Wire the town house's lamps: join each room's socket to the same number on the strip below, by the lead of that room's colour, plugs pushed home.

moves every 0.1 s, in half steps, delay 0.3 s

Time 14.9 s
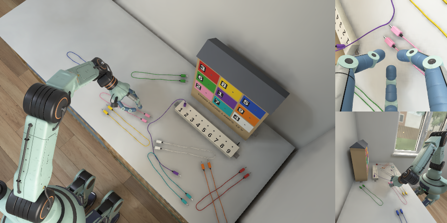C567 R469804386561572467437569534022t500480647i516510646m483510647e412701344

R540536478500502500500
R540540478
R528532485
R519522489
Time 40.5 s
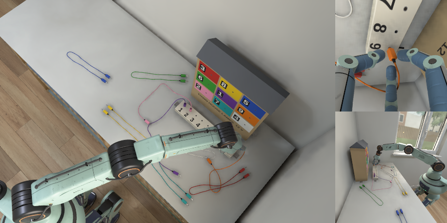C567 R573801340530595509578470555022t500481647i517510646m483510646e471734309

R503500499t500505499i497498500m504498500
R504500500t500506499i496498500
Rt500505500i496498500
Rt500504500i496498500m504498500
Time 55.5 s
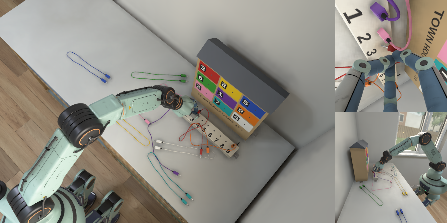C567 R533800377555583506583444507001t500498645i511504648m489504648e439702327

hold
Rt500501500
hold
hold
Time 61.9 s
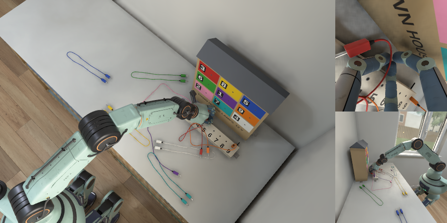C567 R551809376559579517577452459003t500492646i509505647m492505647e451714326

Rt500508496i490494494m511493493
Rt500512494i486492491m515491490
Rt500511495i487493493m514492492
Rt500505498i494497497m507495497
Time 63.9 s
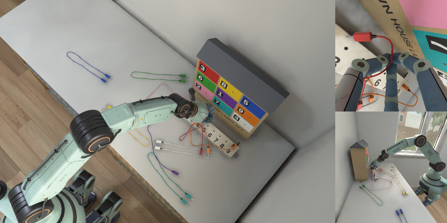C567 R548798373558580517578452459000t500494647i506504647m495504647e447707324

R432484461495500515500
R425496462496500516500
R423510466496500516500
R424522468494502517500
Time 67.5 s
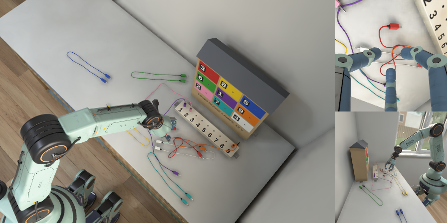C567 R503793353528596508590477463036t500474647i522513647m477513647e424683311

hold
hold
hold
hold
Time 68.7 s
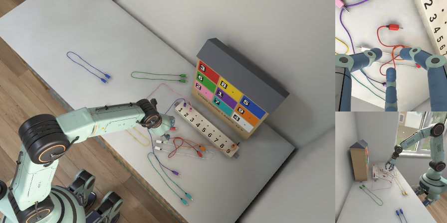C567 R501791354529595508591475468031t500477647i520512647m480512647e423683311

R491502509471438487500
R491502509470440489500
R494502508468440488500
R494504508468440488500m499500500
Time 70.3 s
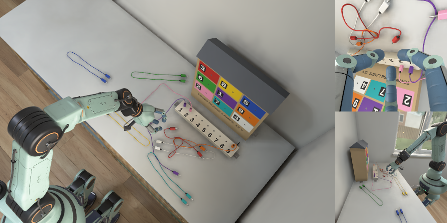C567 R495793361556583496495509599025t500479646i517510647m482510646e416682316

R498510504461446494500
R499512502459446493500
R501510503460446491500
R502510501459446493500
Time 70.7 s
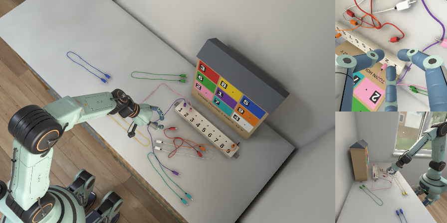C567 R494794363562578497457538582025t500479646i517510647m482510646e416683317

R502512501459448493500
R503514499459450493500
R504518500461452494500
R508528502469464495500
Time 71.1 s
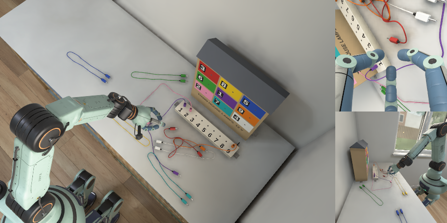C567 R494797363567574500433561542025t500479646i517510647m482510646e416684319

R511536501479480498500
R509526500489492499500
hold
R500500500500500500500
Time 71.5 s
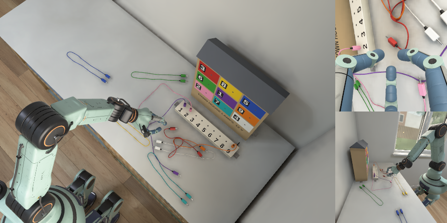C567 R496802363570572502428570502025t500479646i517510647m482510646e419686321

hold
hold
R522518500
R545536500
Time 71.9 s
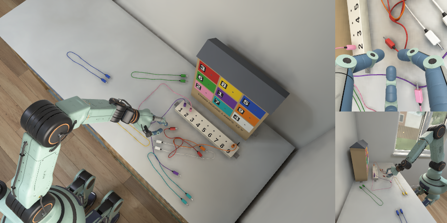C567 R497804363570572501428570498025t500479646i517510647m482510646e421688323

R543540499
R531532500
R522520500
R520514501
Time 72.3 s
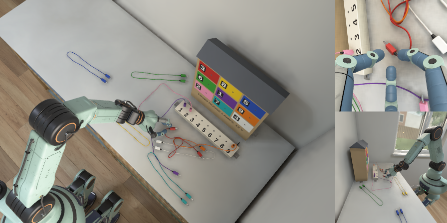C567 R503809363570572501428570499025t500479646i517510647m482510646e424691325

R511508501
R504504500
Ri502503501m499502501
hold
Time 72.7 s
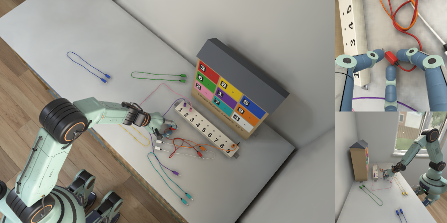C567 R507813363570572501428570499023t500479646i517508646m483509646e429695328

R500504500t500503500i498501501m501501501
R502508501t500505500i497500501m503500501
R504512502i497499501m503499501
Rt500505500i496500501m503500501
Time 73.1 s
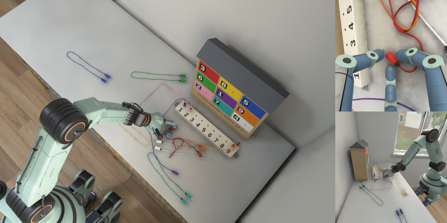C567 R508813363570572501428570499023t500479646i517508646m483509646e429696328

Rt500505500i496501501m503501501
R503508499t500505500i496501501m504501501
R502506501t500505500i500503501m499503501
R502498501t500503500m499504501
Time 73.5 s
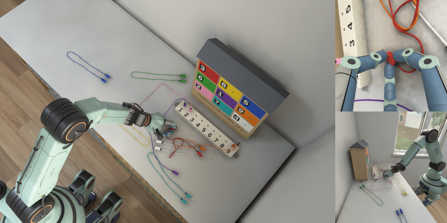C567 R508814363570572501428570499012t500485647i513504646m487505646e430696328

R500484500t500505497i492499496m507499497
R498458499t500510494i483493490m516493491
R498434499t500514491i477488485m522488486
R498446499i479490486m521491487
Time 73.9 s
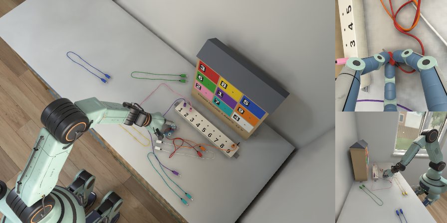C567 R508813363570572501428570499010t500490647i512505647m486506646e430696328

R500478500t500510494
hold
Rt500509495m521493487
hold
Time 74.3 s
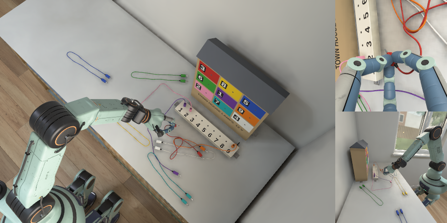C567 R508803363570572501428570499002t500495643i510503645m488503645e425690323

R500498500
R497476501505504498500
R493446501514510498500
R499432502526524502500i479492487m522494487
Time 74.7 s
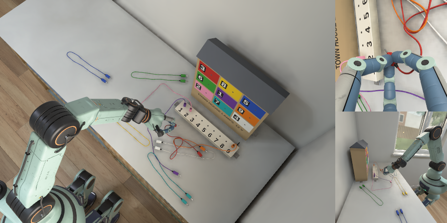C567 R508803363570572501428570499002t500495643i510503645m489503645e425690323

R515438505535538506500
R529452508539546511500
R536462509543548513500t500508495i478492486
R535468511542548514500
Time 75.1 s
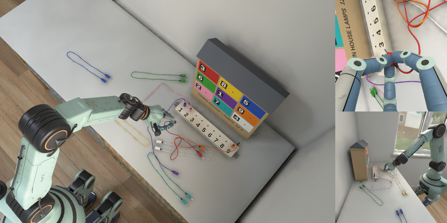C567 R508792364570572502429568518002t500495643i510503645m489503645e421686319

R535472511544548515500
R535478511546544516500m522494487
R537480512547544517500
R536482514546544519500t500507496
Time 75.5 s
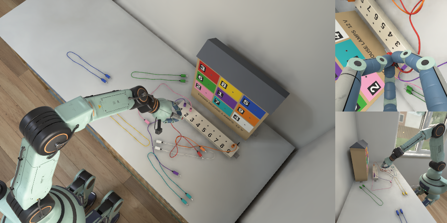C567 R515783366563578502438549562002t500495643i510503645m489503645e422685317

R536486514546540519500
R537488516548540520500t500510494i479490486m521491487
R537492516548540520500
R536502518547538522500
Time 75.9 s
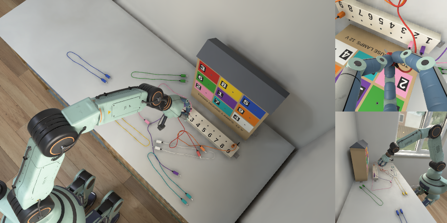C567 R523779369554584510460515590002t500495643i510503645m489504645e426687316

R536512518546536523500
R530524515546536525500
R520538510544538529500
R511550505543538531500
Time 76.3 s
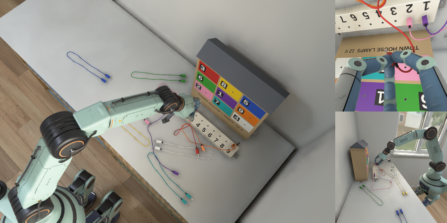C567 R531779373545585526490476597002t500495643i510503645m489503645e433690316

R504560500540538531500
R501564498529530528500
R499566497518520522500
R498550499509510513500
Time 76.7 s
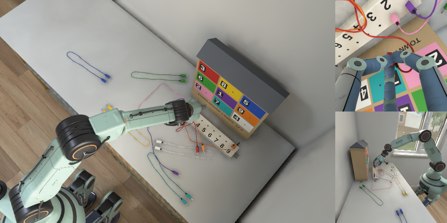C567 R535788375537583541526448582002t500495643i510503645m489503645e441696316

R498520499504504506500
hold
hold
hold
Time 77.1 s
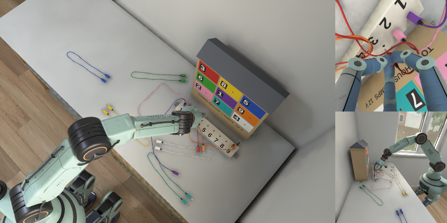C567 R535800375531583546544444571002t500495643i510503645m489503645e447702316

hold
hold
hold
hold
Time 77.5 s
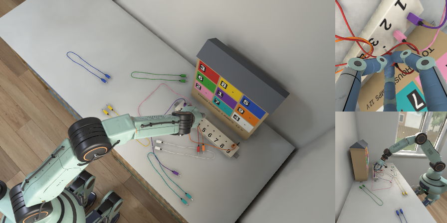C567 R534800375530583546544444570002t500495643i510503645m489503645e447702316

R500502500501500498500
R497504501503500499500
R499506502
R502508501
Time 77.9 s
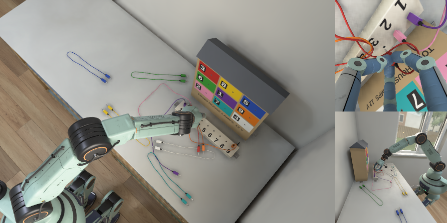C567 R534800375531583547544444570002t500495643i510503645m489503645e447702316

R502514501
R500516500
R500510500
hold
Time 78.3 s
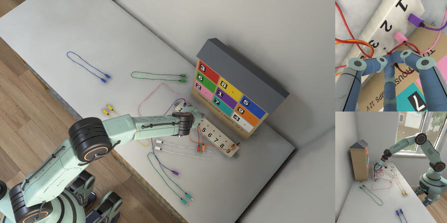C567 R534801375531582547544443570002t500495643i510503645m489503645e447702316

hold
R500510500
R501516503
R503520504
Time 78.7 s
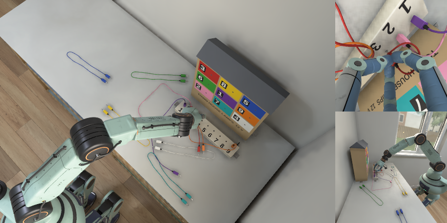C567 R534803375531582548544443570002t500496643i510503645m489503645e448703317

R501522503500500500500
R501522503
hold
R499506502
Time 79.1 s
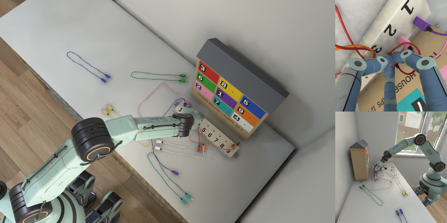C567 R535805375531582548544443570001t500496643i510504645m489503645e449704317

R499498502
R500496500
hold
hold
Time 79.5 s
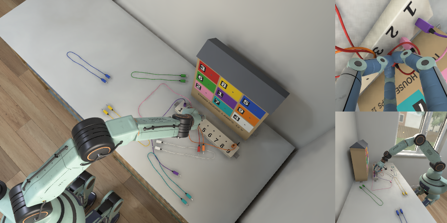C567 R535806375531582548544443570001t500496642i510503645m489503645e449704317

Rt500507496i481492488m519493489
R499496502t500498500i491498495m510498495
R500494500t500489503i502504500m499504500
R500494500t500486503i506507501m495507501
R498490499t500486503i507507501m495508501
R498488499t500493501i506507501m495507501
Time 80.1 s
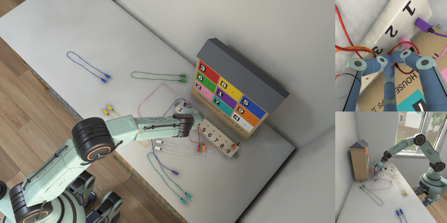C567 R535805375531582547544443570002t500495643i510503645m488503645e449704317

R498492499t500498501i505505501m498502501
R500496500i504504501
Rt500501500i501501500m501498499
Rt500506498i493495497m508494496
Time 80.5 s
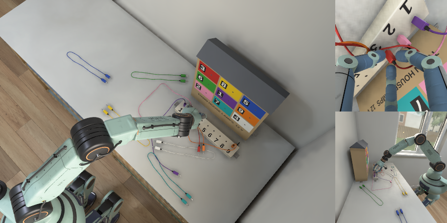C567 R534803375531582548544443570021t500481646i515509646m484510646e448703317

R496496498t500509496i488492495m512493494
R487472487t500506497i491494496m509495496
R471448477498498499500t500502499i496497499m503498499
R440442490495486502500t500492503i509505504m492505504
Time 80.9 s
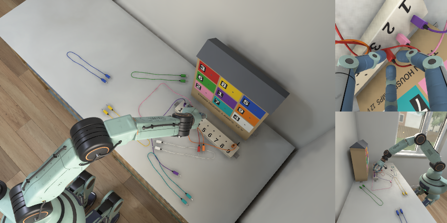C567 R534803375531582548544443570015t500484646i513508645m486508645e448703316

R413448512490474506500
R404462534485466508500
R400472548482458509500
R401482553479454510500
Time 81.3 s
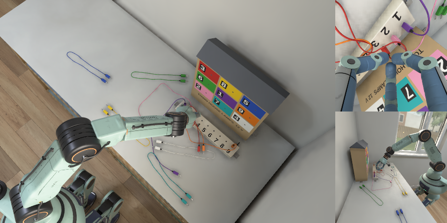C567 R525792373527584548539445574011t500485645i511506644m489506644e441695314

R402486556476452508500
R407490556474454507500
R407492556470452505500
R409496557470452503500
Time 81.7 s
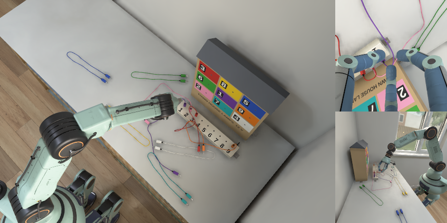C567 R503787383508591541516458589021t500481646i516509646m484509646e432690315

R411498556469454500500
R414498555466456496500
R412500554466458492500
R409504555465460489500
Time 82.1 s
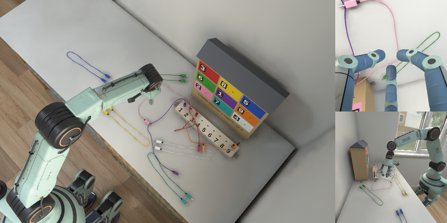C567 R482785395495598520483479596021t500481646i516509646m484509646e428692323

R409506557464460486500
R406508558464462482500
R404510557466464478500
R401512558468466475500
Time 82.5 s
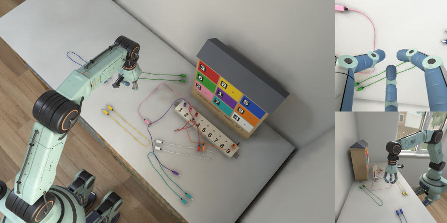C567 R462786406500600492452507587021t500481646i516509646m484509646e422698336

R401516558473470473500
R397520558477474470500
R397524558481478470500
R403536554487480473500
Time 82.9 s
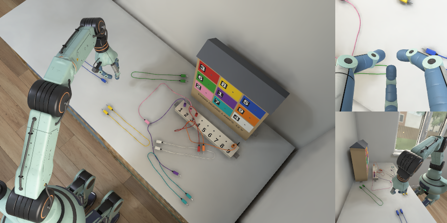C567 R442788418522593470435537566021t500481646i516509646m484509646e411709352

R416548547490484475500
R452554525493492483500
R485558508493498492500
R503536499
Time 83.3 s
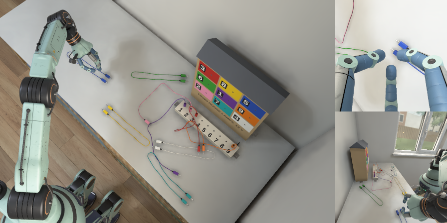C567 R421794430547581464436559549021t500481646i516509646m484509646e394726365

R503512499
R500500500500500500500
R500500500
R504504497
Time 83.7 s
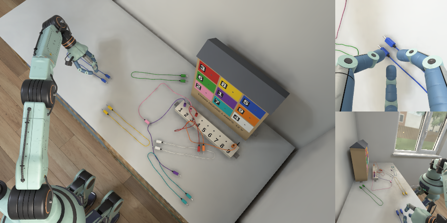C567 R417803432552577462438564545021t500481646i516509646m484509646e388739370

R519524485
R532546472500498500500
R531544473
R523534480
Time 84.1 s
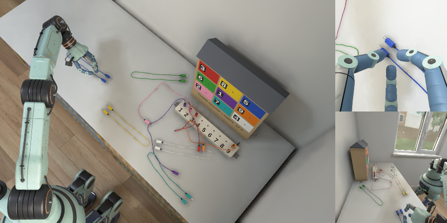C567 R418804431552576462438564545021t500481646i516509646m484509646e388739370

R518522487
R515514488
R508506493
R504504497m499501501
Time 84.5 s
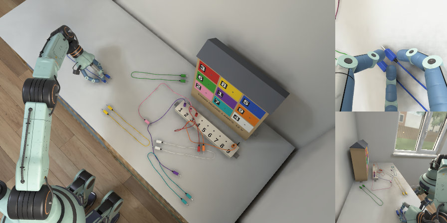C567 R424813426553576462438565545021t500481646i516509646m484509646e392734368

Rm498502501
Ri502503502m498502502
R503506499t500505500i498500501m502500501
R502510501
R502514501i497500501m503499501
R502512501t500505500i497501501m503500501
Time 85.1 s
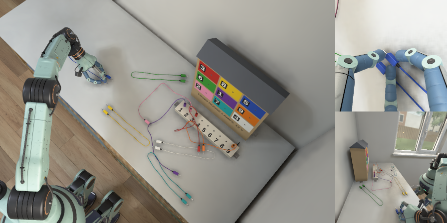C567 R425813425552577463438564545019t500481646i515508645m485508646e393732368

Rt500505500i499503501m501503501
Ri502505501m498505501
R503506499t500504498i495501499m505501499
R503496499t500507496i491499497m509498497
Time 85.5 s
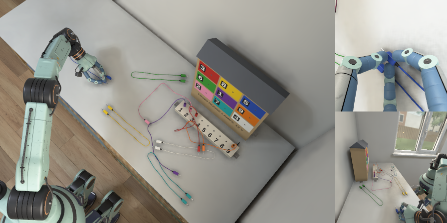C567 R425814425552576463438564545010t500486646i512503645m488503645e393733368

R502482501t500505497i492499498m507499498
R500452500t500504498i492498497m508498497
R498432499t500502499i491498496m509497496
R498452499t500503498i490497495m510497495
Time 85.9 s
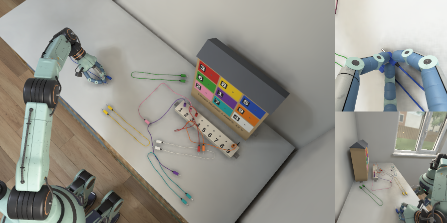C567 R426814425552576462438565545007t500490646i512504645m489504645e393733368

Rt500504498i489496495m511496495
Ri488496494m512496494
Rt500504498i487495493m513495493
R501494498t500505497i486495492m514495492
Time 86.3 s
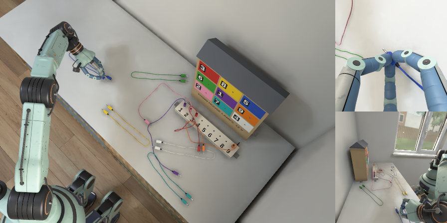C567 R426803425552577463438564545005t500493644i511504646m489504646e393727366

R504470493502502501500i485495491m515494491
R511444483504504502500t500506497i484494491m516494491
R532442454510506503500t500506497i483494490m517494490
R555456427514512503500t500507496i482494489m518493489
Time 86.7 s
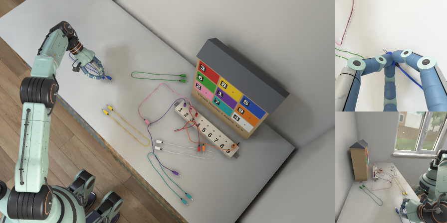C567 R426803425552576462438564545003t500494643i511503645m489503645e393727366

R569466412519516503500t500507496i481493489m519493488
R574474407522518505500t500508496i480493488m520492488
R576478404526520506500t500508495i479492487m521492487
R576480404529522505500
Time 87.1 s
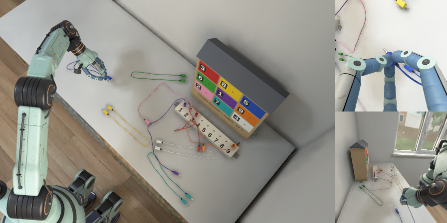C567 R433792415549580465440560552002t500495643i511503645m489503645e398710356

R576480404529524505500
R576482404530526506500t500507496
R576484406530526506500m522492486
R578484407532526507500
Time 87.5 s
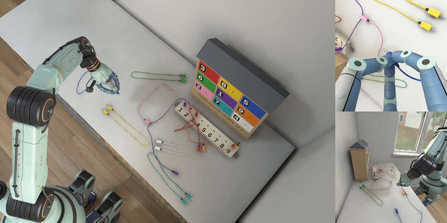C567 R449787395542587475447546571001t500496643i511503645m490503645e406691335

R579484410533526506500i478493487m522493486
R578484412533526506500
R579486414533526506500
R580488417533528506500
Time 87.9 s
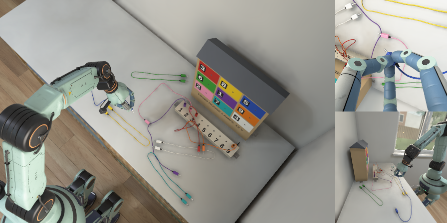C567 R466784375533594490461523589001t500496643i511503645m490503645e409680315

R576488424531526505500i478493486
R578488430531524505500
R582490431530524506500t500506497
R585490438530524506500
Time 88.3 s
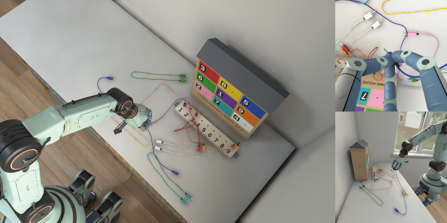C567 R483781356529595509480497598001t500496643i511503645m490503645e408675303

R595490449531524505500
R604492463531526505500
R611494489531526505500i477494486m523494486
R615496516533526506500
